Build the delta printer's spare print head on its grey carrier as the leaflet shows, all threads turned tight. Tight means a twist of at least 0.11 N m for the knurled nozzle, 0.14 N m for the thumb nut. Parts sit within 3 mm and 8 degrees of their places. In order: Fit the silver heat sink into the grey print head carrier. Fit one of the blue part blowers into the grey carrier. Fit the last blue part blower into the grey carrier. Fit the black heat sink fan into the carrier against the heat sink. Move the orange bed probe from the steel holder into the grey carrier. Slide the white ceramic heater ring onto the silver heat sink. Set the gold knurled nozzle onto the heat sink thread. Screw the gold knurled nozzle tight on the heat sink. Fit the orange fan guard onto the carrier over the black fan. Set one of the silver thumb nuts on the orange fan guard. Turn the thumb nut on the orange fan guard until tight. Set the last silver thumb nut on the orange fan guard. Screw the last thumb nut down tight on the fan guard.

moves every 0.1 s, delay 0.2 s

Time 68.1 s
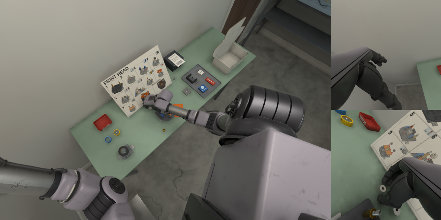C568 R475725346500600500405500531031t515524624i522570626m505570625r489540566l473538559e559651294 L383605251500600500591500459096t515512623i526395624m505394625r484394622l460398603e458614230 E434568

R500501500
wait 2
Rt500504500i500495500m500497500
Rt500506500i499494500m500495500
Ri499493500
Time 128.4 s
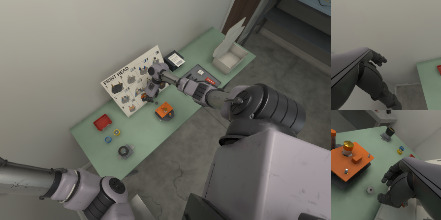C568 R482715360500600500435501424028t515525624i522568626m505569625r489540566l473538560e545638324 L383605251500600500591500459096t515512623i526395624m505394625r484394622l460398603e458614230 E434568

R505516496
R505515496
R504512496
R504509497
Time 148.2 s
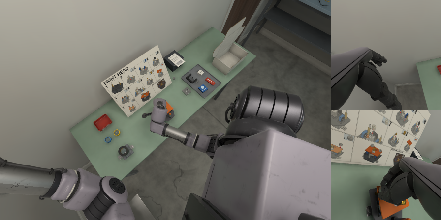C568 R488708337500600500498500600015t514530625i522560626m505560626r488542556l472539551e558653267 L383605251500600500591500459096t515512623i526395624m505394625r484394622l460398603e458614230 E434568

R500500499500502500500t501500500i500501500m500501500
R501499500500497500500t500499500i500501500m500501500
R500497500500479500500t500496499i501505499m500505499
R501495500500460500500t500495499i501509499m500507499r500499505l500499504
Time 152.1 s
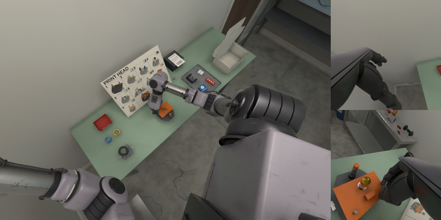C568 R489709336501600501447501415014t515532624i522560625m505560625r489540561l473537555e563643315 L384605251500600500591500459096t515512623i526395624m505394625r484394622l460398603e458614230 E434568

R500501500500556501500t502516495i499492498m500492497r500501497l500501498
R499501500501557501500i499492497l500501498
R499501500501557501500r500501498
R499500500501556501500
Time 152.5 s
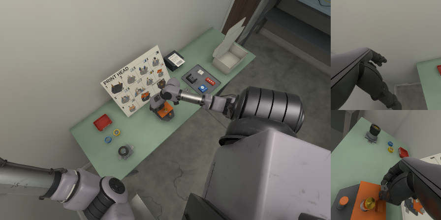C568 R489709336502600500401502484013t515532624i522561625m505560625r488541558l473538553e580643304 L384605251500600500591500459096t515512623i526395624m505394625r484394622l460398603e458614230 E434568

R499500500501557500500r500501499l500501499
R499501500501557500500
R499501501501557500500
R499500501501556499500
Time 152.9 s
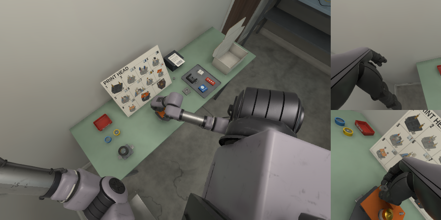C568 R489709336500600498423501563013t515532624i522560625m505560625r488542556l472539551e576650280 L383605251500600500591500459096t515512623i526395624m505394625r484394622l460398603e458614230 E434568

R499500500501556498500
R499500500502543499500
R500500500502521499500
hold
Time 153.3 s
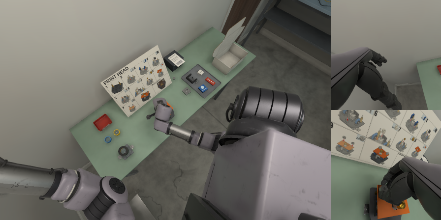C568 R488709336499600499489501599013t515532624i522560625m505560625r488542556l472540551e560653268 L383605251500600500591500459096t515512623i526395624m505394625r484394622l460398603e458614230 E434568

hold
R500500500500503500500t502512496i500494498m500494497r500501500l500501500
R500500500500506500500t501504499i500498499m500498499l500501500
R500500501500505500500t500499500i500501500m500501500r500499500l500499500
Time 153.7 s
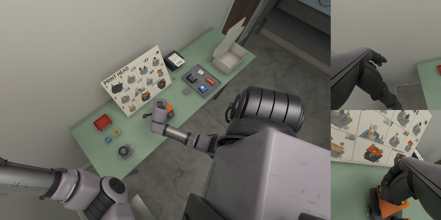C568 R488709336500600500495500600013t515532624i522560625m505560625r488542556l472540551e558653267 L384605251500600500591500459096t515512623i526395624m505394625r484394622l460398603e458614230 E434568

R500500500500503500500r500499500l500499500
R500499500i500501500m500501500
R500499500500497500500t500499500i500501500m500501500
R500497500500479500500t500497500i500503500m500503500
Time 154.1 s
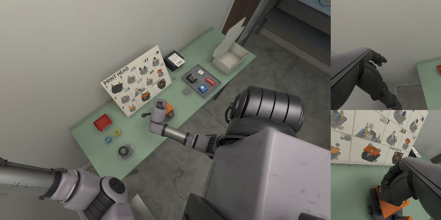C568 R488709337500600500500500600017t514530624i522562625m505562626r488542556l472539551e557653267 L383605251500600500591500459096t515512623i526395624m505394625r484394622l460398603e458614230 E434568

R500496500500461500500t500494500i501506500m500507500r500499503l500499502
R501496500500452500500t500496500i500505500r500499505l500499504
R501496500500450500500m500503500r500499507l500499505
R501497500500449500500t501500500r500499506l500499505
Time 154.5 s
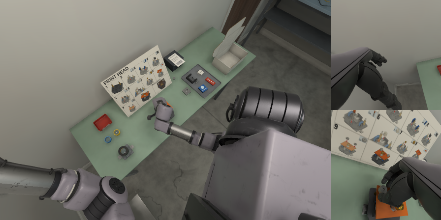C568 R488707336500600500454500589027t514525624i522567625m505568626r488541559l473538553e568652271 L384605251500600500591500459096t515512623i526395624m505394625r484394622l460398603e458614230 E434568

R501499500499450501500r500499504l500499504
R500499499499448501500r500500503l500500503
R500499500499449500500
R500499500499449500500l500500501
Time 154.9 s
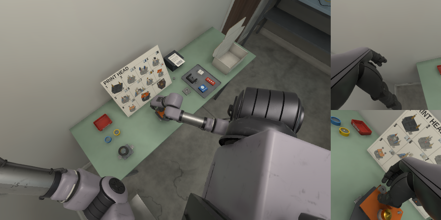C568 R489707336501600500405501532028t515525624i522568625m505568626r489540565l473537559e581647290 L384605251500600500591500459096t515512623i526395624m505394625r484394622l460398603e458614230 E434568

R500499501499449501500
R501499500499449501500
R500499500499449500500
R500501500499449500500
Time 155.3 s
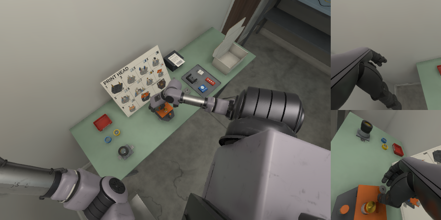C568 R489707336501600501409501458028t515525624i522568625m505568626r489540566l473538560e578641310 L384605251500600500591500459096t515512623i526395624m505394625r484394622l460398603e458614230 E434568

R500503500499450500500
R501505500499449499500t499499500
R500505500499452499500
R499502499499470499500
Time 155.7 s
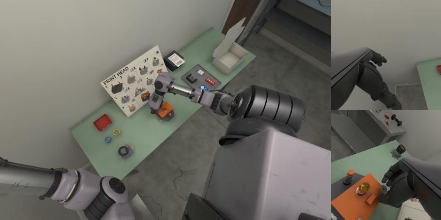C568 R489708337500600501463501407027t515526624i522568625m505568626r489540566l473537560e559644315 L384605251500600500591500459096t515512623i526395624m505394625r484394622l460398603e458614230 E434568

R500500500499489499500
R501500500
hold
hold
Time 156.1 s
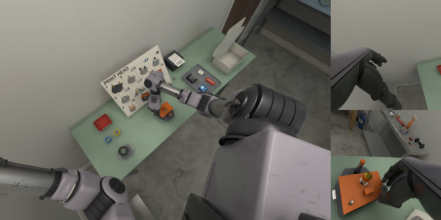C568 R489709336500600500489500401027t515526624i522568625m505568626r489540566l473537560e550645314 L384605251500600500591500459096t515512623i526395624m505394625r484394622l460398603e458614230 E434568

hold
Rt500503500i500498500m500496499
Rt500505500i500496500m500494499
Rm500495500
Rt500504500i500496500m500496500
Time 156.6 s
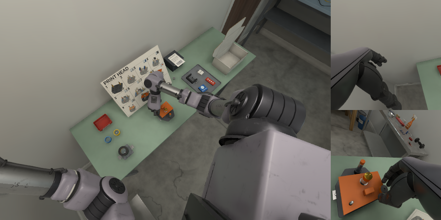C568 R489709336500600500489500401023t515528624i522566625m505565625r489540566l473537560e550645313 L383605251500600500591500459096t515512623i526395624m505394625r484394622l460398603e458614230 E434568

Rt500499500i500496500m500496500
Ri500496500m500495500
Ri500496500m500495500
Rt501504499i500500499m500499499
Rt501510498i500497499m500498498r500500498l500500498
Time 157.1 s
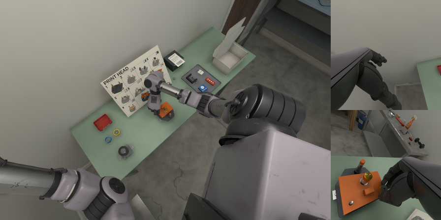C568 R489709336500600500489500401017t515528624i522561625m505559626r489540566l473537560e550645313 L383605251500600500591500459096t515512623i526395624m505394625r484394622l460398603e458614230 E434568

Rt501515496i500495498m500495497r500500497
R500500501500512500500t501516496i499493498m500493497l500500497
R500501500501535500500i499492498m500492497r500500497
R500501500501551500500t501510497i500494498m500495498r500500497l500500498
R500500500500557500500t502511497i499493498m500494498l500500498
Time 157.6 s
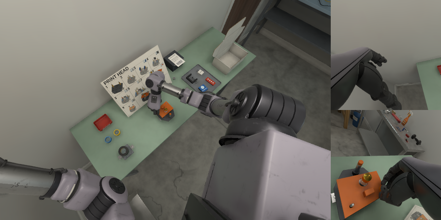C568 R489709336501600501466501406013t514532624i522561625m505559625r489540563l473538557e557644314 L383605251500600500591500459096t515512623i526395624m505394625r484394622l460398603e458614230 E434568

R500501500500556501500t502513496i499492497m500493497r500500497l500500498
R500501500500556501500t502515495i499491497l500500498
R500501499500557501500m500493497r500501497l500501498
R500501500501557501500l500501498
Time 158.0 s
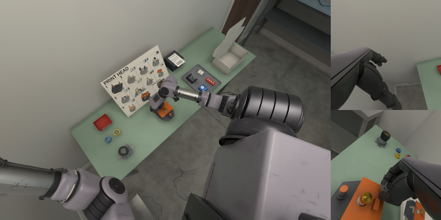C568 R489709336501600500407501463013t515531624i522561625m505559625r489540559l473538554e578642309 L384605251500600500591500459096t515512623i526395624m505394625r484394622l460398603e458614230 E434568

R500500500501556500500r500501498l500501498
R500500500501558500500
R500501500501556500500
R499500499501557500500r500501499l500501499
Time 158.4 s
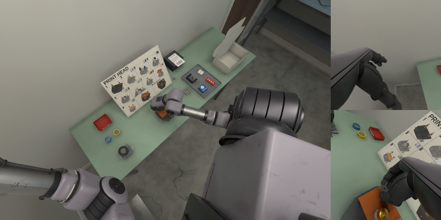C568 R489709336501600499411501545013t514531624i522561625m505559625r488542557l473539552e579648286 L383605251500600500591500459096t515512623i526395624m505394625r484394622l460398603e458614230 E434568

R499500500501556499500
R499501500501558499500
R499500500502546499500
R500500499502521499500
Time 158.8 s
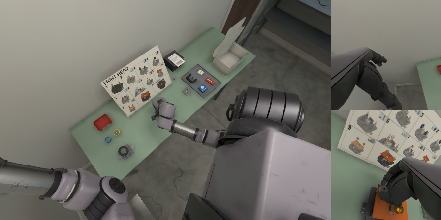C568 R488709337499600498475501597013t514531624i522560625m505559625r488542556l472540551e563653269 L383605251500600500591500459096t515512623i526395624m505394625r484394622l460398603e458614230 E434568

R500500500
hold
hold
R500500500500503500500t502508498i500496499m500497499
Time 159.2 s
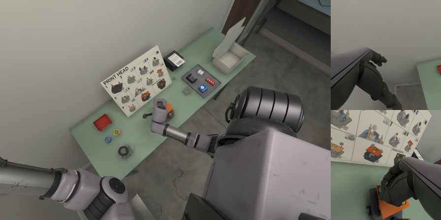C568 R488709337500600500493500600013t514531624i522560625m505559625r488542556l472540551e559653267 L383605251500600500591500459096t515512623i526395624m505394625r484394622l460398603e458614230 E434568

R500500500500506500500t500499500i500499500m500499500
R499500500499505500500i500501500m500501500
R499500500499503500500
R500500499500502500500t500500499i500501500m500501500
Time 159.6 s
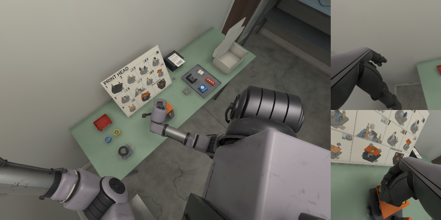C568 R488709337500600500499500600016t514529624i522561625m505560625r488542556l472540551e557653267 L383605251500600500591500459096t515512623i526395624m505394625r484394622l460398603e458614230 E434568

R500499499500497500500t500499500i500501500m500501500
R500497500500479500500t500496500i500505500m500504500
R500495500500460500500m500504499
R501496500500451500500t500498500i500503500m500504499
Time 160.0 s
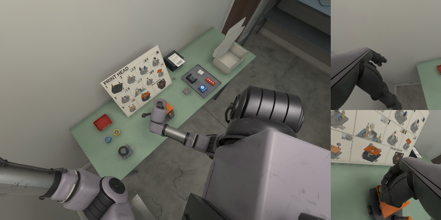C568 R488708337500600499487501599020t513528624i522564625m505562625r488542556l472540551e560653268 L383605251500600500591500459096t515512623i526395624m505394625r484394622l460398603e458614230 E434568

R500496500500450500500t501500500i500501500m500504500r500499504l500499503
R500497500500450501500i500501500r500499505l500499504
R501499499500448501500r500499505l500499505
R502499500499450500500r500499505l500499505
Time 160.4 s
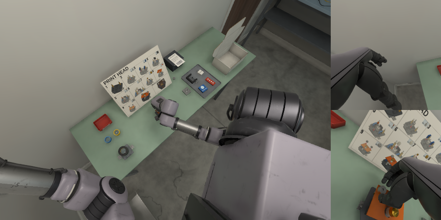C568 R488707336501600500423501564026t514526624i522567625m505567625r488542559l473539553e576650279 L383605251500600500591500459096t515512623i526395624m505394625r484394622l460398603e458614230 E434568

R500499500499451500500r500499505l500499504
R500499501499449501500r500499504
R501500500499449501500l500500502
R500499500499448500500l500500501
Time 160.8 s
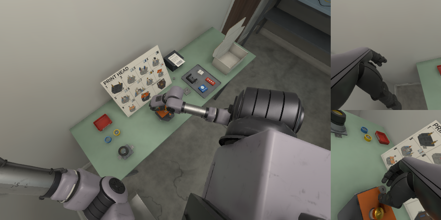C568 R489707336501600501400501495026t514526624i522568625m505568625r489540565l473538559e582643301 L383605251500600500591500459096t515512623i526395624m505394625r484394622l460398603e458614230 E434568

R500499500499448500500
R500501501498450500500
R501503501499449500500
R500504501499449499500t500498501
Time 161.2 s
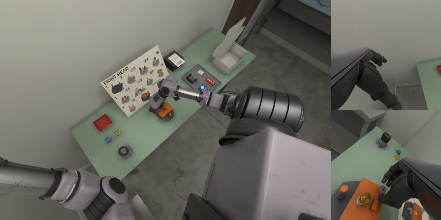C568 R489707336500600501431501428025t515527624i522568625m505568625r489540566l473538559e570642314 L384605251500600500591500459096t515512623i526395624m505394625r484394622l460398603e458614230 E434568

R500504500499452499500
R499502499499470499500
hold
R501500500500498499500
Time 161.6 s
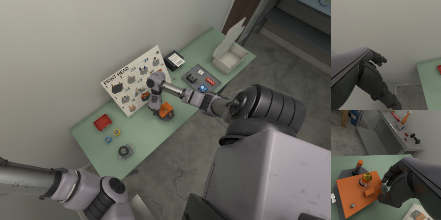C568 R489709336499600500487500401027t515525625i522568625m505568625r489540566l473538559e551645314 L383605251500600500591501459096t515512623i526395624m505394625r484394622l460398603e458614230 E434568

R500500500
hold
hold
hold
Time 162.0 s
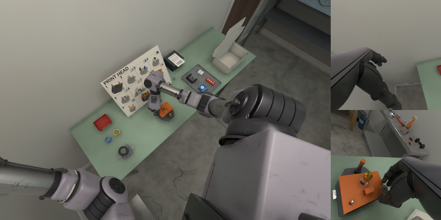C568 R489709336500600500489500401027t515525625i522568625m505568625r489540566l473538559e550645313 L383605251500600500591500459096t515512623i526395624m505394625r484394622l460398603e458614230 E434568

Rt500504500i500498500m500497500
Rt500506500i500496501m500496501
Rt500506500i500496500m500496500
Rt500505500i500495500m500495500
Rt501500500i499494500m500495500
Rm500495500
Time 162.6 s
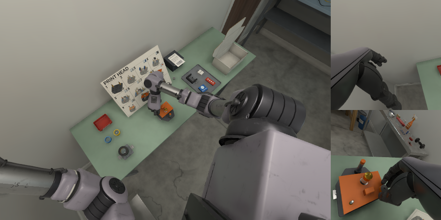C568 R489709337500600500489500401018t514530625i522563625m505563625r489540566l473538559e550645313 L383605251500600500591500459096t515512623i526395624m505394625r484394622l460398603e458614230 E434568

Rt500503499i500499500m500499500
Rt500512497i500497498m500498498r500500499l500500499
Rt501518495i500494497m500496497r500500497l500500497
Rt502521494i499492497m500493497
R500500500500513500500t503519494i499491497r500500497
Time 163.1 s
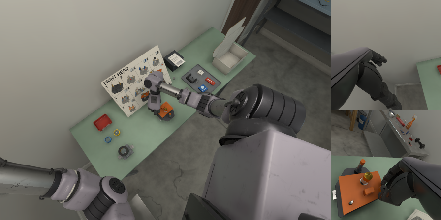C568 R489709336500600500489500401015t514530625i522561625m505561625r489540565l473538559e550645313 L383605251500600500591500459096t515512623i526395624m505394625r484394622l460398603e458614230 E434568

R500500499500535500500m500493497r500500497l500500498
R500501499500551500500t502515495i499492497m500494497l500500498
R500501499500556500500t503517494m500493497r500500497l500500498
R500500499500558500500t503518494i499491497l500500498
